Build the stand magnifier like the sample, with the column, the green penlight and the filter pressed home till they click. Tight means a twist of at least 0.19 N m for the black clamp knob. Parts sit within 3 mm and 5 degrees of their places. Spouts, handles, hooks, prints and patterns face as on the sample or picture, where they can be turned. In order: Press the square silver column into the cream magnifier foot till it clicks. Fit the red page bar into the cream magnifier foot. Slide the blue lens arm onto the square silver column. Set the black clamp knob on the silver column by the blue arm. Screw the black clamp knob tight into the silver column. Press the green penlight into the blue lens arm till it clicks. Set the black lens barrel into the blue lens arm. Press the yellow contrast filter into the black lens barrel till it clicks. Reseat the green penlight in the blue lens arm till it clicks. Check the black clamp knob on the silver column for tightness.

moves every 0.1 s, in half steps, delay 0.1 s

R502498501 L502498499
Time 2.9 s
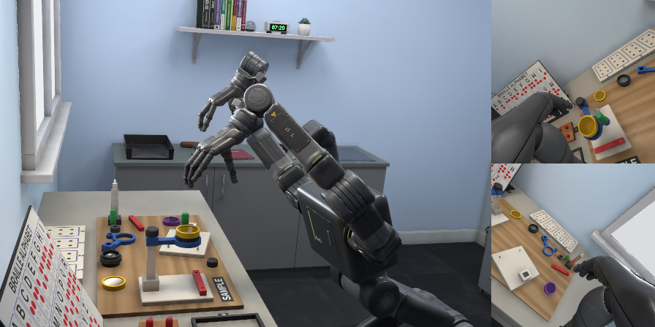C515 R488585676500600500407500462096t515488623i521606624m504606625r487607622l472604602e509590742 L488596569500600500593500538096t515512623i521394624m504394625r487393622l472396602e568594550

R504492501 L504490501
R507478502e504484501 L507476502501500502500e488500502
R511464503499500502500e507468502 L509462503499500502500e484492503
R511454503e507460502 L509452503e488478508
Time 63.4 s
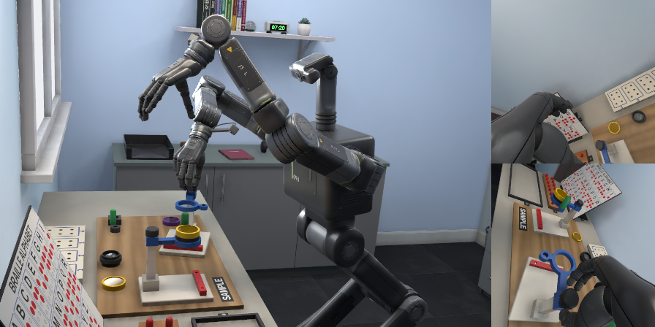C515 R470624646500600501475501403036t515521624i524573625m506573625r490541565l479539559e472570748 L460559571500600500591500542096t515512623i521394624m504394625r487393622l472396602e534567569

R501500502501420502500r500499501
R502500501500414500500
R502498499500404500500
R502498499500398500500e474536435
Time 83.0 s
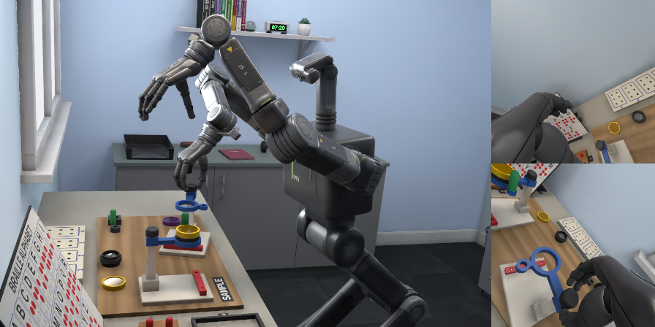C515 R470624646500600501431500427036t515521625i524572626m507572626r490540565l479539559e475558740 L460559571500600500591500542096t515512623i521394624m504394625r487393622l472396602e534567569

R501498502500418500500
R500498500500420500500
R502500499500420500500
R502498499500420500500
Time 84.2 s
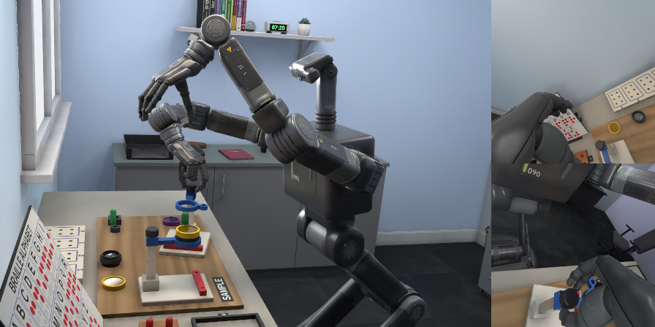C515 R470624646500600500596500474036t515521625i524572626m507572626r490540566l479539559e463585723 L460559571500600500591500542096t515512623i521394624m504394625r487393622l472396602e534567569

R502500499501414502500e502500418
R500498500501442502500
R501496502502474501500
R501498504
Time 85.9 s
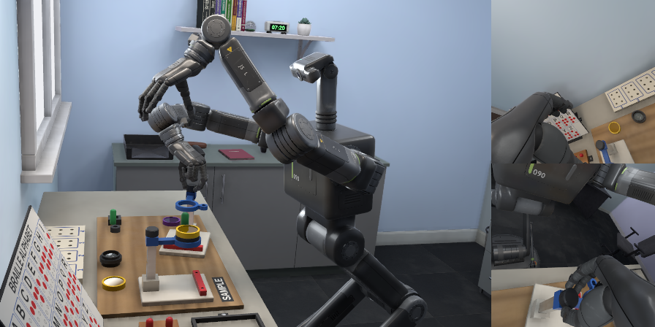C515 R470625646500600501582501443024t514527624i524565626m506565625r490540564l478539557e464584734 L460559571500600500591500542096t515512623i521394624m504394625r487393622l472396602e534567569

R502498501498600501500i499493498r500500497l501501498
R502496501498598501500l501501498e529456562
R502496501498592501500r500500497l500500498e534434542
R502496501500584500500l500500498
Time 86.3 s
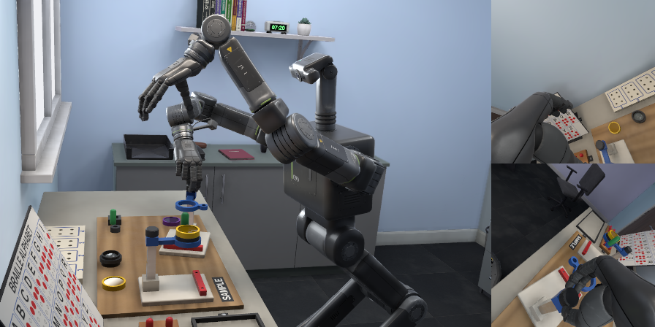C515 R470625646500600500522500402023t514527624i524565626m506565625r490540560l479540555e470574747 L460559571500600500591500542096t515512623i521394624m504394625r487393622l472396602e534567569

R504496501500582500500r500501497l500500498
R504498499500578500500e526436488
R504496501501576502500t503511498l500501498
R504496501501582502500r499501499e507462462
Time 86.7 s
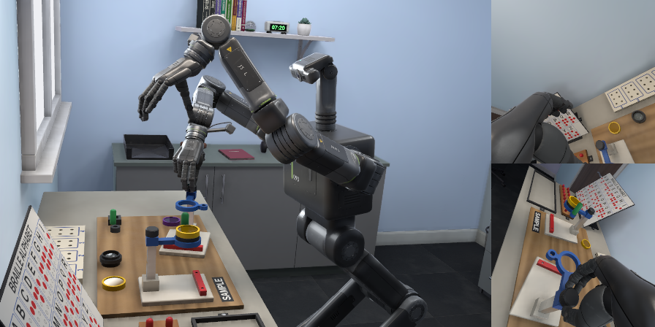C515 R470625646501600500463501407023t513527624i524565626m506565625r491541557l479540552e476561745 L460559571500600500591500542096t515512623i521394624m504394625r487393622l472396602e534567569

R502498499501590502500e495478447
R502498499500596500500
R504498499501600502500r500501499l500501499
R504496499502604501500e516452395
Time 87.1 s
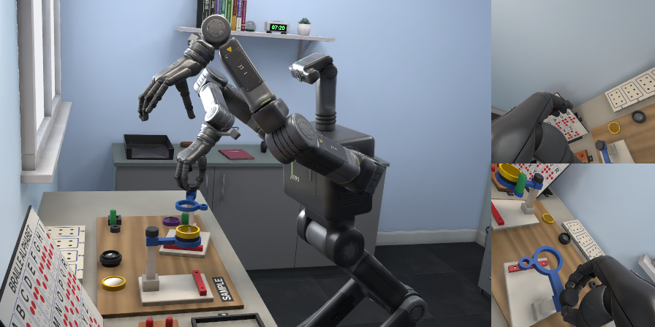C515 R470625646501600499413501451023t514527624i524565626m506565625r490542557l478541551e476554731 L460559571500600500591500542096t515512623i521394624m504394625r487393622l472396602e534567569

R502496499502604501500
R502498499502604501500e523472395
R502498499502604501500
R502498501501604502500
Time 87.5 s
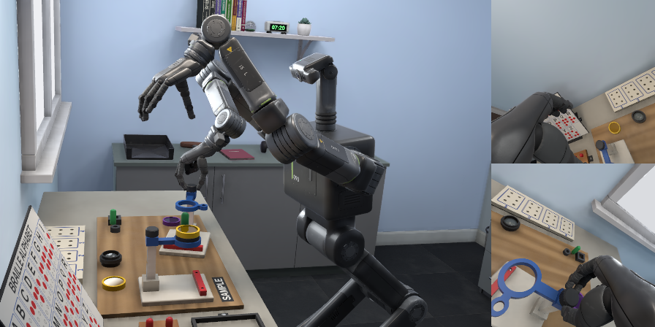C515 R470625646501600500404501527023t514527624i524565626m506565625r490542556l478542550e480548709 L460559571500600500591500542096t515512623i521394624m504394625r487393622l472396602e534567569

R502498501500602500500e521498423
R502498501502598499500
R502496499502586499500e511510447
R502496499500562500500
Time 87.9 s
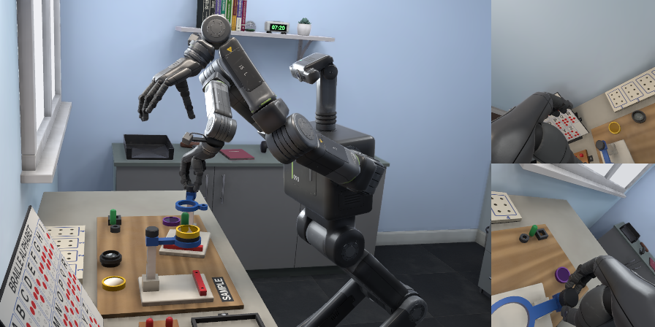C515 R470625646500600500448500585023t514527624i524565626m506565625r490542556l478542550e484549696 L460559571500600500591500542096t515512623i521394624m504394625r487393622l472396602e534567569

R502498501500530500500
hold
hold
R501496502500494500500t502509498i499494498m500495498r500501500
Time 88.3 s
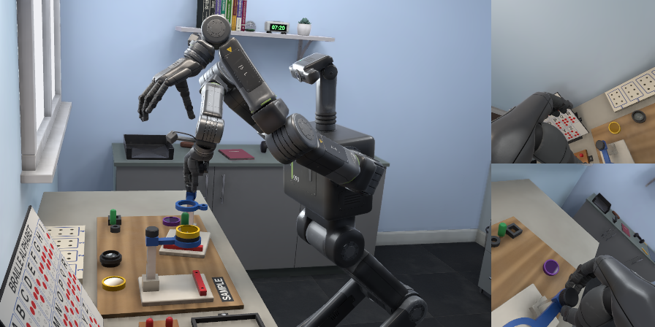C515 R470625646500600500466500594023t514527624i524565626m506565625r490542556l478542550e484550694 L460559571500600500591500542096t515512623i521394624m504394625r487393622l472396602e534567569

R501496504500486500500t501503499i500498499m500498499
R501498504500468500500t500499500i500501500m500501500r500499500
R499498504500448500500i500501500r500499500
R499496502500424500500t499499500i500502500m500502500
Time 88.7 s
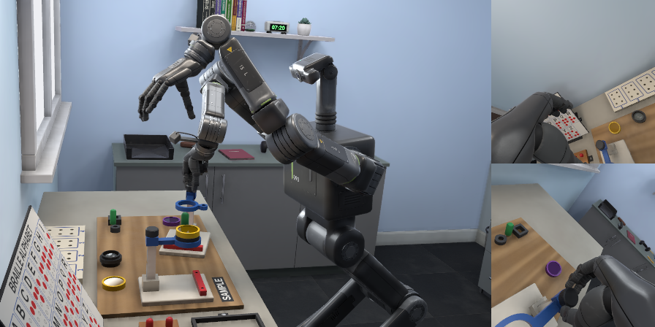C515 R470625646501600500450500587026t515526625i524567626m506566625r490542556l478542550e483549698 L460559571500600500591500542096t515512623i521394624m504394625r487393622l472396602e534567569

R501498502500406500500t499498500i500502500m500503500e495484554
R502498501498396501500t499495500i500505500m500505500r500500501l500500501
R502498501498396501500t500495500i500505500m500505500r500499504l501497503
R501498502500396500500t500498500i500503500r500499503l501498505e480514592
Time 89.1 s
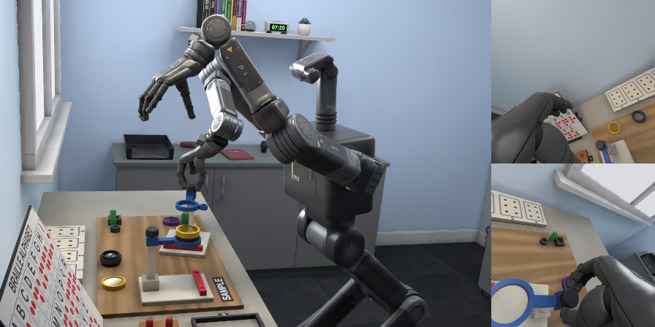C515 R470625646501600500406501533033t514522625i524570625m506570625r490542557l478542551e481547712 L460559571500600500591500542096t515512623i521394624m504394625r487393622l472396602e534567569

R501498502500394500500t501500500r500499506l500499503
R502498501500396500500l500500505e479536604
R502498501500396500500r500499504
R502498501498402501500r500500502l501499504e485552590
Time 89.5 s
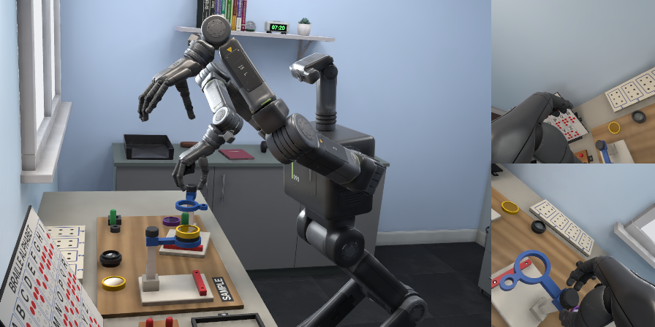C515 R470625646501600501411501455036t515521625i524572626m506573625r490540563l478539557e476555734 L460559571500600500591500542096t515512623i521394624m504394625r487393622l472396602e534567569

R501498502498406501500r500500502l500500502
R501498502500412500500r500500502l500500501
R500498500500418500500
R502498499500422500500
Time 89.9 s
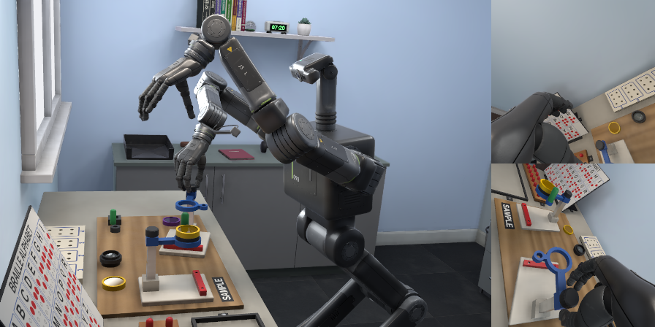C515 R470624646500600501460501408036t515521625i524572626m506573625r490540566l478539560e473566747 L460559571500600500591500542096t515512623i521394624m504394625r487393622l472396602e534567569

R502500499500420500500
R501500502500418500500
R501500502500414500500
R502498501500408500500
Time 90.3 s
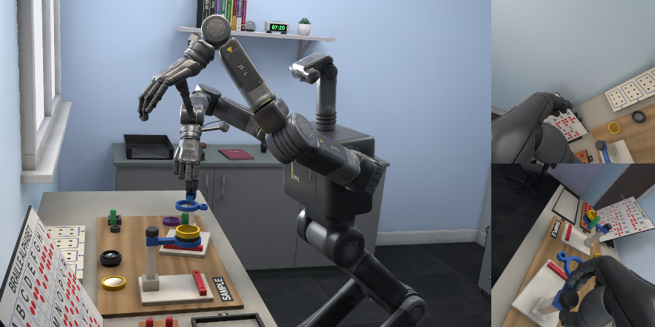C515 R470625646500600501519501402036t515521625i524572626m506573625r490540566l479539560e468578745 L460559571500600500591500542096t515512623i521394624m504394625r487393622l472396602e534567569

R504498499500400500500e473540437
R504498499500396500500
R504498499500392500500e481522410
R502498499500392500500
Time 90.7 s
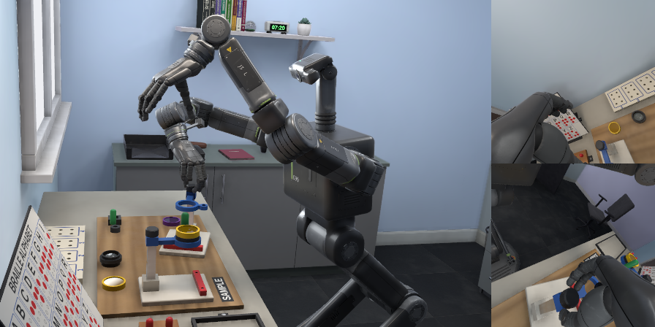C515 R470624646500600500581500442036t515521625i524572626m506573625r490540566l479539560e463585729 L460559571500600500591500542096t515512623i521394624m504394625r487393622l472396602e534567569

R502500501501400502500e496502403
R502500501501410502500
R502498501501432502500
R502500501502466501500
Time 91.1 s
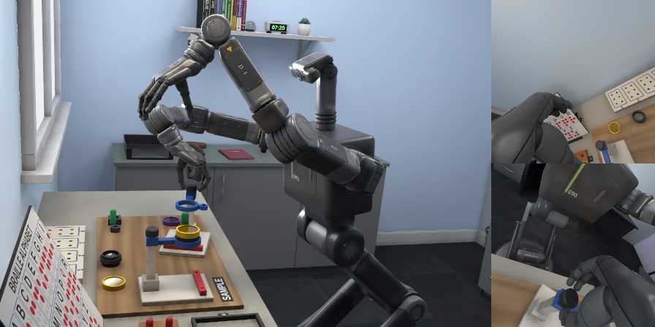C515 R470624646501600499600499508036t515521625i524572626m506573625r490540566l479539560e463587712 L460559571500600500591500542096t515512623i521394624m504394625r487393622l472396602e534567569

hold
R501498502501500502500
hold
Rt500505500i500495500m500495500
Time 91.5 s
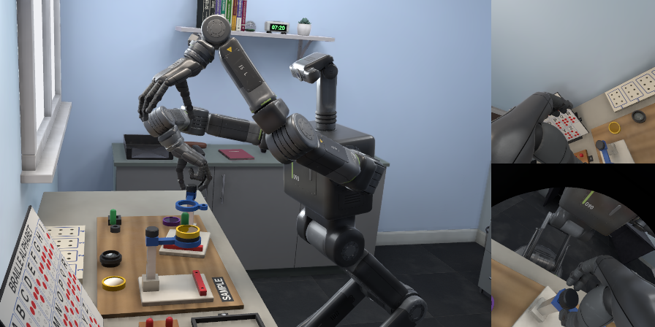C515 R470625646500600500599500517036t515521625i524572626m506573625r490540566l479539560e463586711 L460559571500600500591500542096t515512623i521394624m504394625r487393622l472396602e534567569

R502498501500504500500t500506500
R502498501500510500500i500494500m500495500
R501498502500518500500t500500499i500494500m500495500
R501498502500528500500i500494500m500495500e499496523
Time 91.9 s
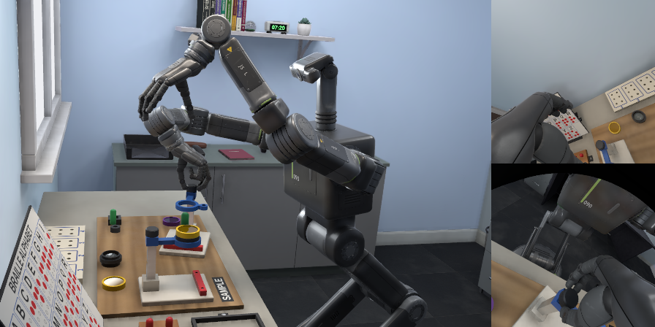C515 R470624646500600500599500512027t515525625i524566626m506567625r490540566l479539560e463587713 L460559571500600500591500542096t515512623i521394624m504394625r487393622l472396602e534567569

R502498501500546500500i499499500m500495500
R501498502498566501500t500501500i499498499m500499499
R499498502498586501500t501506500i499496499m500498499r500500499l500500499e503492579
R501498502500596500500t501511498i499494498m500496498r500500497l501500497
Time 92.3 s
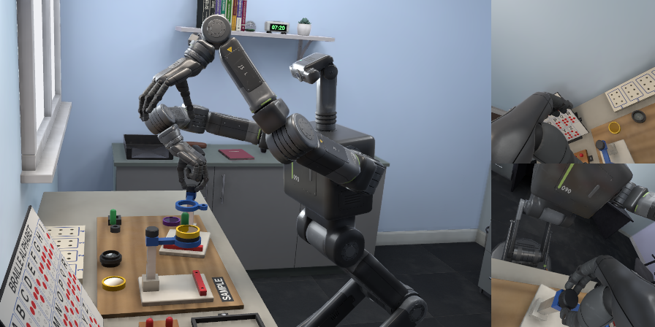C515 R470625646500600500596500471025t514524624i524564626m506564625r490540566l479539560e463585725 L460559571500600500591500542096t515512623i521394624m504394625r487393622l472396602e534567569

R501498502500602500500t502512498i499493498m500494498
R501498502498604501500r500500497l501501497e521474584
R501498502498602501500i499492499m499493498r500500497
R501498502498596501500i499492498l500500498e531446555
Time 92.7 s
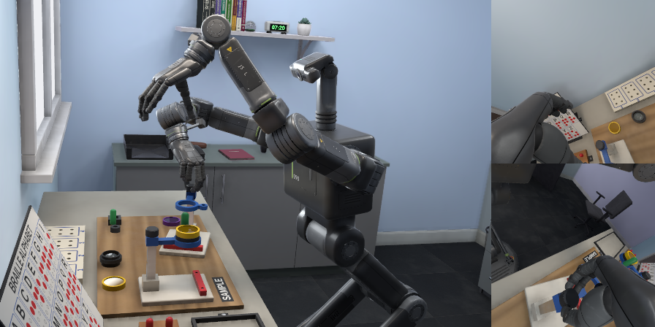C515 R470625646500600501549501413023t514526624i524564626m507564625r491540562l479540556e467580743 L460559571500600500591500542096t515512623i521394624m504394625r487393622l472396602e534567569

R502498501500588500500r500500497l500500498
R502498501500582500500
R503498503501580502500r500500497l500501498
R503498503501580502500e525434486
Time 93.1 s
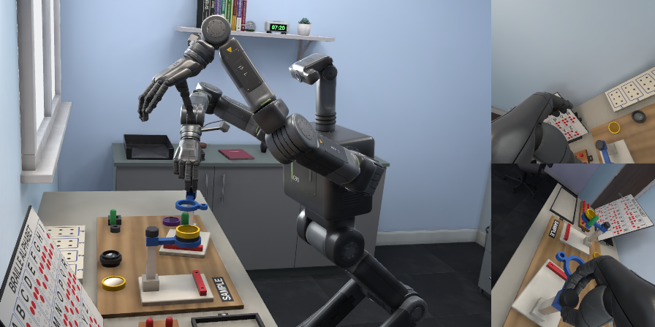C515 R470625646501600500486500401023t514526624i524563626m506564626r491540559l479540554e473568747 L460559571500600500591500542096t515512623i521394624m504394625r487393622l472396602e534567569

R503498503501582502500
R503498503501584502500r499501499l500501498
R502498501501588502500
R502498501502594501500
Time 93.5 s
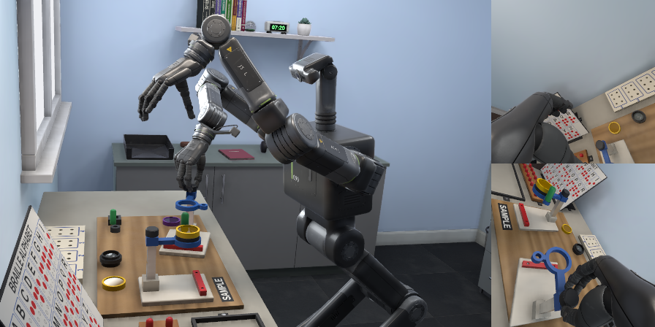C515 R470625646501600500431500428023t514527624i524564626m506564626r490540557l478541552e477556739 L460559571500600500591500542096t515512623i521394624m504394625r487393622l472396602e534567569

R502498501502600499500r500502499
R504498501502604501500
R504498501502604501500e523466391
R504498501502604501500
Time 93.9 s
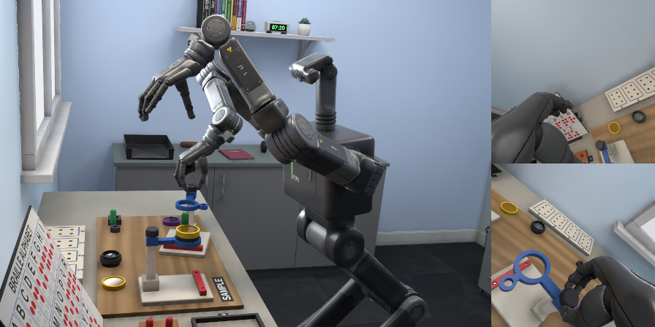C515 R470625646501600500400501494023t515527624i525564626m506564626r490542556l478542551e480547718 L460559571500600500591500542096t515512623i521394624m504394625r487393622l472396602e534567569

R504498501502604501500
R504498501502604499500e516502414
R504498501502602499500
R504498501502594499500
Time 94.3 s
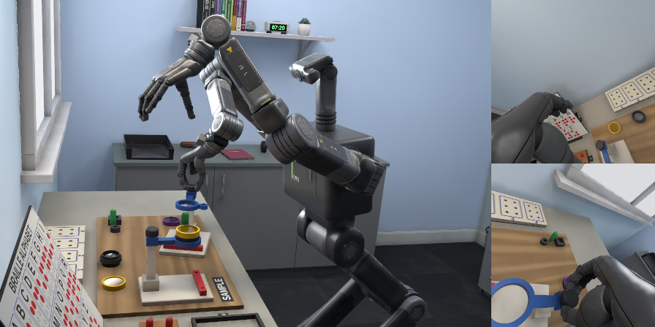C515 R470625646501600499425501566023t515526624i525564626m506564626r490542556l478542551e484547700 L460559571500600500591500542096t515512623i521394624m504394625r487393622l472396602e534567569

R504498501502580499500
R504498501500552500500
R504498501500522500500
hold
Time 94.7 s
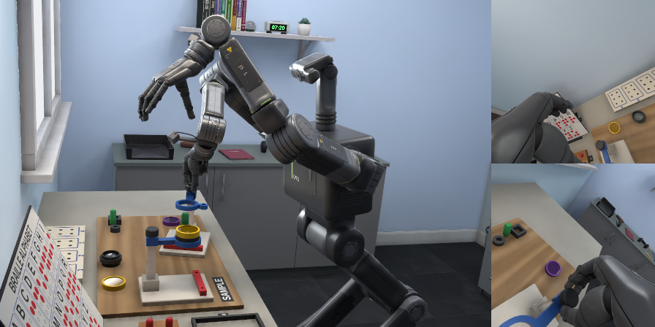C515 R470625646500600499465501594023t515526624i525564626m506564626r490542556l478542551e484550695 L460559571500600500591500542096t515512623i521394624m504394625r487393622l472396602e534567569

hold
R502498501502494499500t500509498i498493498m500494498
R501498504502484499500t500504499i499497499m500497499e505494503
R501496504500468500500t500499500i501500500m500501500
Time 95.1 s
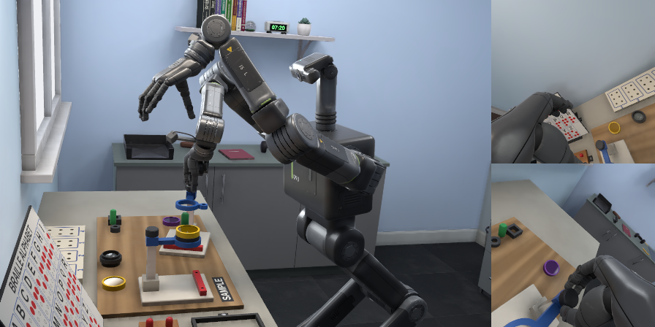C515 R470625646500600500463500593023t515526624i524564626m506564626r490542556l478542551e484549695 L460559571500600500591500542096t515512623i521394624m504394625r487393622l472396602e534567569

R503496503500450500500i501501500
R501498502500424500500t499499500i500502500m500502500
R501498502500404500500t499498500i499502500m500503500e493486554
R501498502500396500500t499496500i500504500m500505500
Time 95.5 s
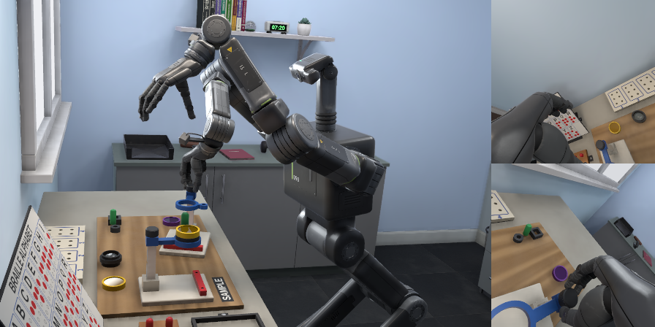C515 R470625646500600500426500567027t516524625i525566626m506566626r490542556l478542551e483546703 L460559571500600500591500542096t515512623i521394624m504394625r487393622l472396602e534567569

R501496502500396500500t500495500i500507500m500507500r500500503l500499504
R501498502500394500500t500498500i500505500r500499504l500499503e480514594
R502498499498396501500r500498507l501498506
R502498501500396500500t500501500m501500500l500499503e477538603
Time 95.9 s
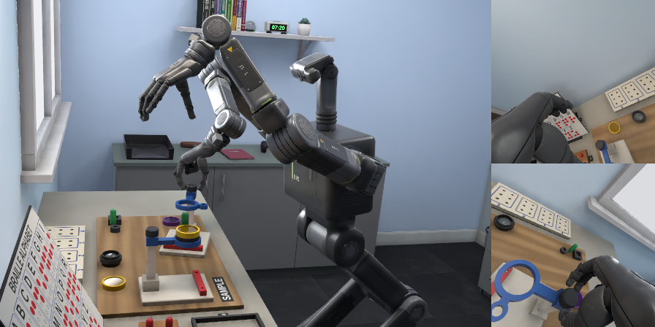C515 R470625646500600501400500494037t515520625i525572626m506573626r490542560l478541554e479549723 L460559571500600500591500542096t515512623i521394624m504394625r487393622l472396602e534567569

R502498501500396500500i499500500r500501503l500500503
R502498501500402500500r500500502l500500502e483552591
R501500502500408500500r500500502l501499502
R500498500498414501500l500500501
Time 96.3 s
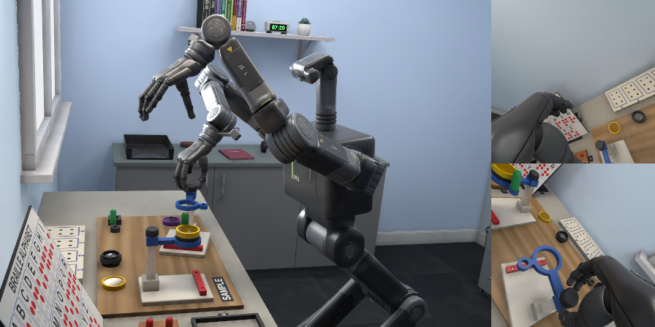C515 R470625646500600501432501427036t515521625i524573626m507572626r490541564l478540558e475560742 L460559571500600500591500542096t515512623i521394624m504394625r487393622l472396602e534567569

R500498500498418499500l500500501
R501498502500420500500
R501500502500420500500
R502500501500420500500r500499501
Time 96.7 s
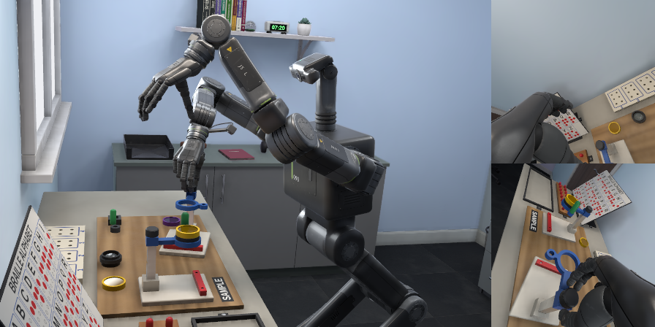C515 R470625646500600500487500401036t515521625i524573626m507572626r490541566l478539559e471572748 L460559571500600500591500542096t515512623i521394624m504394625r487393622l472396602e534567569

R502498499500416500500
R502498499501408502500
R502500501500400500500e472538435
R502500501500396500500
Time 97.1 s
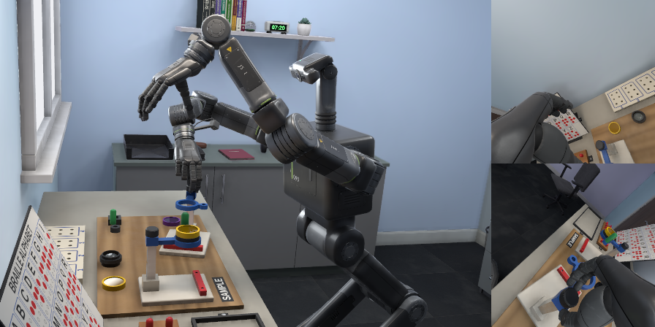C515 R470625646500600501550501414036t515521625i524572626m507572626r490540566l478539559e466582739 L460559571500600500591500542096t515512623i521394624m504394625r487393622l472396602e534567569

R504498499500394500500e481518408
R504498499500392500500
R502498499501398502500
R502500501501410502500e500504416
